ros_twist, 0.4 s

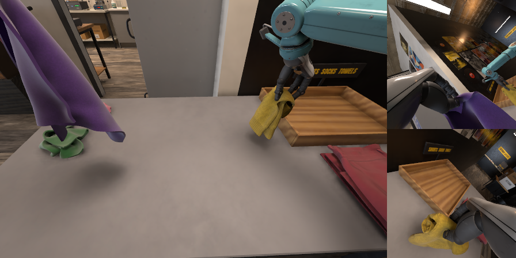R 601 -277 1033, -2 17 -99, 11 -98 -17, 10, tips 13 33 125, 21 57 126, 4 58 126. L 438 252 1300, 50 -58 -65, -43 48 -76, 2, tips 15 -37 124, 21 -54 127, 4 -54 126. Base. Head 0 43. Camera 187 0 1280, 73 0 -68, 0 -100 0

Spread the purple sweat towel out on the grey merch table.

right_twist: {linear: {x: 0.000, y: 0.000, z: 0.000}, angular: {x: 0.00, y: 0.00, z: 0.00}}
right_gripper: {position: 0.000}
right_thumb: {thumb_x: 0.000, thumb_y: -0.001, thumb_z: 0.000}
right_index: {index_x: 0.000, index_y: 0.000, index_z: 0.000}
right_middle: {middle_x: 0.000, middle_y: 0.000, middle_z: 0.000}
left_twist: {linear: {x: 0.000, y: 0.000, z: 0.000}, angular: {x: 0.00, y: 0.00, z: 0.00}}
left_gripper: {position: 0.000}
left_thumb: {thumb_x: 0.000, thumb_y: 0.000, thumb_z: 0.000}
left_index: {index_x: 0.000, index_y: 0.000, index_z: 0.000}
left_middle: {middle_x: 0.000, middle_y: 0.000, middle_z: 0.000}
cmd_vel: {linear: {x: 0.040, y: -0.272}, angular: {z: 0.011}}
head: {pan: 0.00, tilt: 0.00}
